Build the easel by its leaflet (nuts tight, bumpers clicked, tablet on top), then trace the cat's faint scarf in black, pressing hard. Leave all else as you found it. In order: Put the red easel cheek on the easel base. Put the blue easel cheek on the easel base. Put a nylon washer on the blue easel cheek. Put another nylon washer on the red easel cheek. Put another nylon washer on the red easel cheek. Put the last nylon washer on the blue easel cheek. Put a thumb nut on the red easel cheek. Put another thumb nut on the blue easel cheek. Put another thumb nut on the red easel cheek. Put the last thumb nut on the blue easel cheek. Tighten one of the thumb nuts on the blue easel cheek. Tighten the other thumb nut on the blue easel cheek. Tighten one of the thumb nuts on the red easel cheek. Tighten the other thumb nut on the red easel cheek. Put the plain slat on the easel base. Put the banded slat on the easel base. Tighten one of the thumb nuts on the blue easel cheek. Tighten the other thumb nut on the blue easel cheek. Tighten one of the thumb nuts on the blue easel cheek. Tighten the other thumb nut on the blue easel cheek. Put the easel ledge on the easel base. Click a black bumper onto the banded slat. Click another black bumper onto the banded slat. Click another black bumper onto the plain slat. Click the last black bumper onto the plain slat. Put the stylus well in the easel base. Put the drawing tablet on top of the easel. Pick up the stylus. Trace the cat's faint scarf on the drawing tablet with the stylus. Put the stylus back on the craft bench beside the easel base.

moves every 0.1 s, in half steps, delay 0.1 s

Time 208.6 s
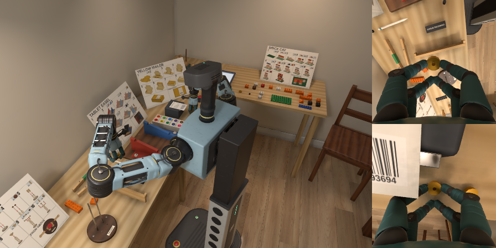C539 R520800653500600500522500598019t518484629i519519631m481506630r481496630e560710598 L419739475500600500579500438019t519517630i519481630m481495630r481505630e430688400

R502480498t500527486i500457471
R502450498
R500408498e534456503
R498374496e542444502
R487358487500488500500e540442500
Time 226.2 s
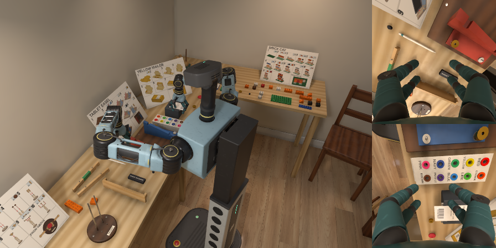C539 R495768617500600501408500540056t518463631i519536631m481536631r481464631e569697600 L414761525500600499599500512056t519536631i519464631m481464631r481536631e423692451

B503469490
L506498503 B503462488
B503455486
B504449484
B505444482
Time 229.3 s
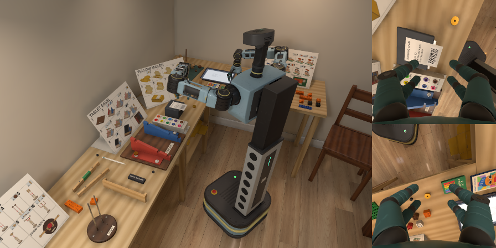C539 R602769714500600501421500561056t518463631i519536631m481536631r481464631e669697679 L501761645499600499599501487056t519536631i519464631m481464631r481536631e491692570

L541528536
L566546563
L579556576
L585564581502502498500
L581568576e574546582
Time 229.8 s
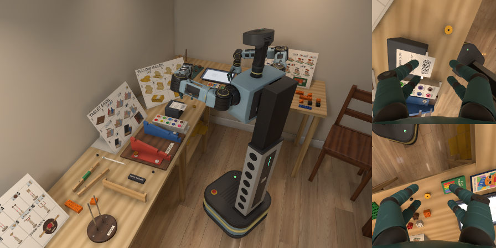C539 R602769714500600501421500561056t518463631i519536631m481536631r481464631e669697679 L510768654499600499599500487056t519536631i519464631m481464631r481536631e496697580

L565570559e568542565
L544568538
L522548518
hold
hold
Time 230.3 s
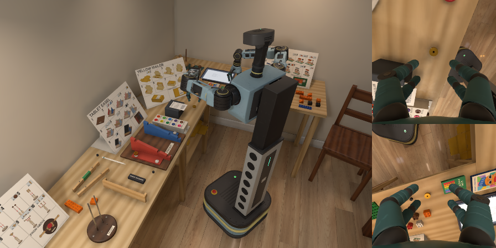C539 R602769714500600501421500561056t518463631i519536631m481536631r481464631e669697679 L522782666500600499599499487056t519536631i519464631m481464631r481536631e509705593

hold
hold
L498526496t500495500i500505500m500505500r500495500
L494552495
L494576495t500495500m500505500r500495500
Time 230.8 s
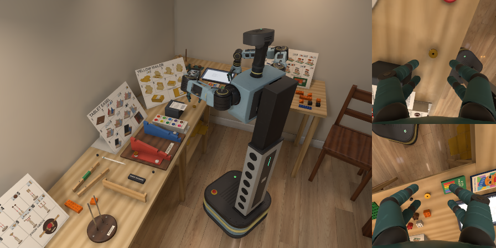C539 R602769714500600501421500561056t518463631i519536631m481536631r481464631e669697679 L522785666500600500599500487052t519534631i519465631m481465631r481534631e510708594

L496578496t500495500i500505500m500505500r500495500
L500568496t500495500i500505500m500505500r500495500
L500552496t500495500m500505500r500495500
L500530498t500495500i500505500m500505500r500495500
Lt500495500i500504500m500505500r500495500
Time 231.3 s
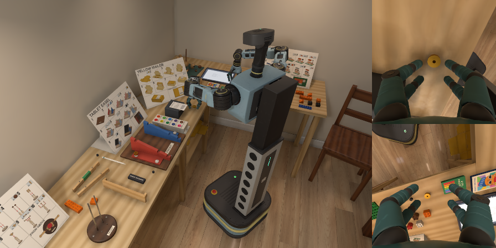C539 R602769714500600501421500561056t518463631i519536631m481536631r481464631e669697679 L522798666500600499599499487039t519527631i519471631m481472631r481528631e514715595

Lt500495500i500504500m500505500r500495500
Lt500496500i500504500m500506500r500495500
Lt500496500i500504500m500505500r500495500
L500498496t500496500i500504500m500506500r500495500
Lt500496500i500504500m500505500r500496500
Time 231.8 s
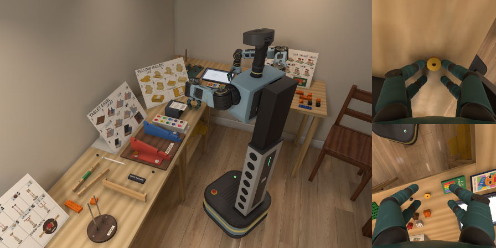C539 R602769714500600501421500561056t518463631i519536631m481536631r481464631e669697679 L522800666500600500599500487027t519520631i519477631m481479631r481521631e515716595

Lt500501500i500499500m500505500r500496500
Li500499500m500505500r500496500
Lm500505500r500496500
Lm500505500r500496500
Lm500505500r500496500
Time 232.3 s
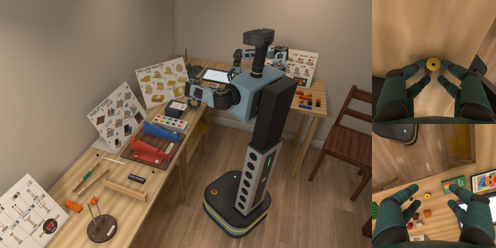C539 R602769714500600501421500561056t518463631i519536631m481536631r481464631e669697679 L522800666500600500599500487027t519520631i519477631m481487631r481514631e515716595

Lm500505500r500496500
Lm500506500r500496500
Lm500505500r500496500
Lr500496500
Lr500498500
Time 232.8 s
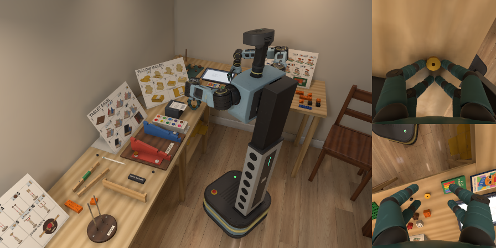C539 R602769714500600501421500561056t518463631i519536631m481536631r481464631e669697679 L522800666500600500599500487027t519520631i519477631m481494632r481509631e515716595

Lt500488496i500518494m500517491r500484492
Lt500495500i500505500m500502499r500496500
Lt500498499i500504499m500506497r500495498
Lt500487495i500522492m500522487r500478488
Lt500476487i500538478m500536472r500464473
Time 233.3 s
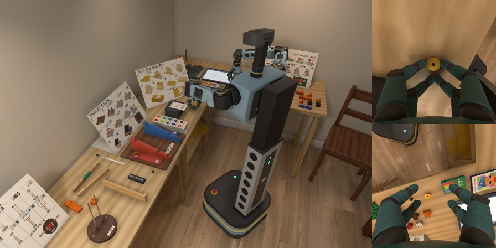C539 R602769714500600501421500561056t518463631i519536631m481536631r481464631e669697679 L522800666500600500599500487022t519518630i519480631m481496631r481507631e515716595

Lt500472484i500542472m500540464r500460466
Li500542472
Lt499474486
Lm500539465
hold
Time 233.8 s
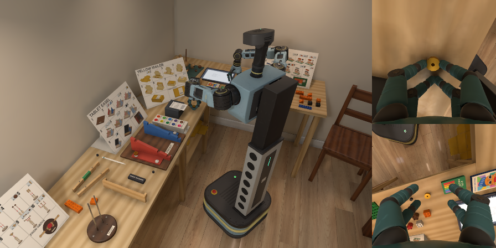C539 R602769714500600501421500561056t518463631i519536631m481536631r481464631e669697679 L522800666500600500599500487019t518516629i519480631m481497631r481506631e515716595

hold
R519504512 L500470496
R541512530 L500438496e478460494
R567522551 L499402490e461438486
R581530560 L500384476e450426473
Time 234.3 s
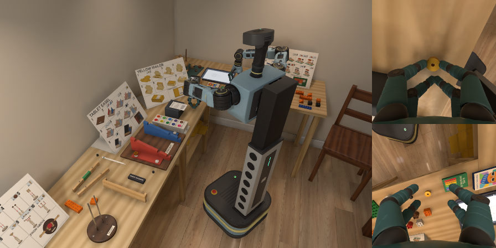C539 R606770718500600501421500561056t518463631i519536631m481536631r481464631e670697679 L522794666500600500599500487019t518516629i519480631m481497631r481506631e513714594

R586536565500500500500 L501386444
R581540560500500500500 L503400412
R564546546 L501434382
R541548530 L501464363
R521536514 L502486354t501475487i499543471e436474397
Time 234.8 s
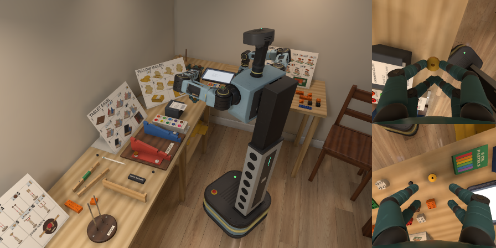C539 R622779730500600499421500561056t518463631i519536631m481536631r481464631e673699677 L522774651499600501599501486019t518516629i519480631m481497631r481506631e498699583

L504496354e447478400
L505498366
L505500386
R500498498 L503500424
L502500460
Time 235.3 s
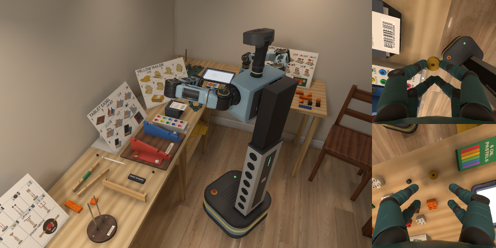C539 R624783731500600500421500561056t518463631i519536631m481536631r481464631e672701678 L523774624500600501599500486019t519516629i519480631m481497631r481506631e487695562

hold
hold
hold
hold
Li499543471
Li499543470
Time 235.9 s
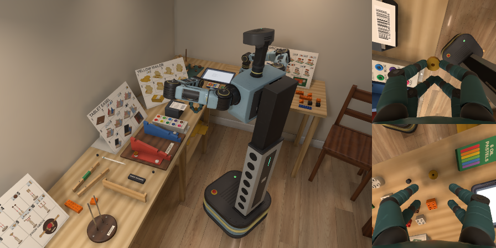C539 R624783732500600500421500561056t518463631i519536631m481536631r481464631e672701678 L523774621500600500599500487019t519516629i519480631m481497631r481506631e486695558

R499512494t501505500i500495500m500495500r500505500
R497538490
R495562485t500505500i500495500r500505500
R497576488t500505500i500495500m500495500r500505500
R499572492t500505500i500495500m500495500r500505500
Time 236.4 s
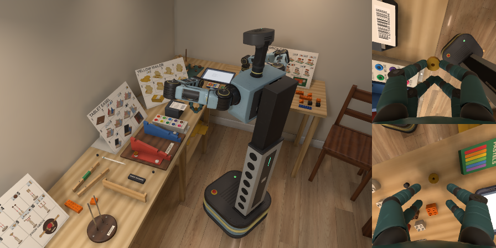C539 R624791730500600500421500561045t519469631i519531631m481532631r481469631e670703678 L523774621500600500599500487019t519516629i519481631m481497631r481506631e486695558

R499560494t500505500i500495500r500505500
R500540496t500505500i500495500m500495500r500506500
R500520496t500506500i500495500m500495500r500506500
Rt500506500i500495500r500506500 Lt500475488i499543470
R500500498t500506500i500495500m500496500r500506500 Li499543470
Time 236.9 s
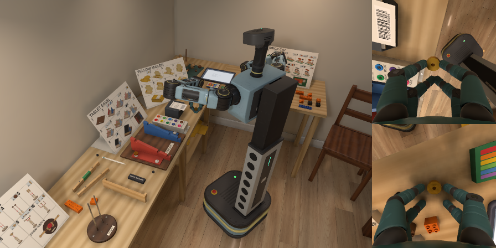C539 R624800730500600500421500561031t519477631i519524631m481525631r481476631e667707679 L523774621500600500599500487019t519516629i519481631m481497631r481506631e486695558

Rt500506500i500495500m500496500r500506500 Li499543470
Rt500506500i500495500m500496500r500506500 Li499542470
Rt500501500i500499500m500496500r500506500 Li499542470
Ri500500499m500496501r500506500 Lt500474487i499542471
Rm500496500r500506499 Li499542471
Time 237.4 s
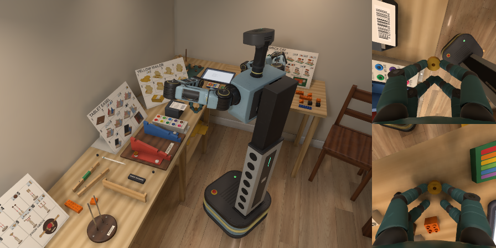C539 R624800730500600500421500561024t519481632i519522631m481519631r481486631e667707679 L523774621500600500599500487019t519517630i519481630m481497631r481506631e486695558

Rm500495500r500506499 Li499542471
Rm500495500r500505500 Li499542471
Ri500501500m500495500r500505500 Li499542471
Rm500495500r500504500 Li499542471
Rm500495500r500504500 Li499542471
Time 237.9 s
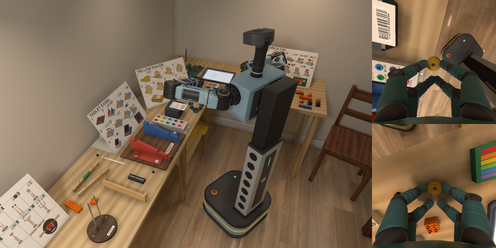C539 R624800730500600500421500561025t519481632i519523631m481513631r481493631e667707679 L523774621500600500599500487019t519517630i519481630m481497631r481506631e486695558

Rm500495500 Li499542471
Rm500495500 Li498542471
Rm500495500 Li498542471
Rt500507498i500492498m500491496r500509496 Li498542471
Rt500519492i500474490m500475485r500525484 Li498542471
Rt500528485i500460478m500463471r500537470 Li498542471
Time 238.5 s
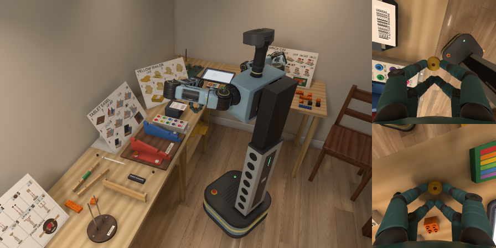C539 R623800730500600500421500561024t519482631i519522631m481508632r481495631e667707679 L523774621500600500599500487019t519517630i519481630m481497631r481506631e486695558

R498494496t500529483i500457473m500461467r500539465 L497498494502502500500i498542471
R493472491r500539466 L478494480502512500500i498542471
R480448482t500527485i500457472 L453490463500526500500i498542471
R452436461e510472499 L429484443500546500500i498542471
R426440439500498500500e496474504 L412480431500560500500i498542471e491490405
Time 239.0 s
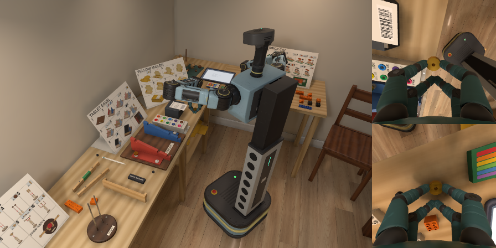C539 R622796729500600500421500561019t519486630i519521631m481506630r481497630e669704679 L519773618500600500597500478019t519517630i519481630m481497631r481506631e484694551

R403452420 L407478427500562500500i498542471
R392462411 L412478433498556500500i498542471
R388470409498498500500 L440486452498538500500i498542471
R388472409 L468492475i498542471
R388472411e438488518 Li498542471
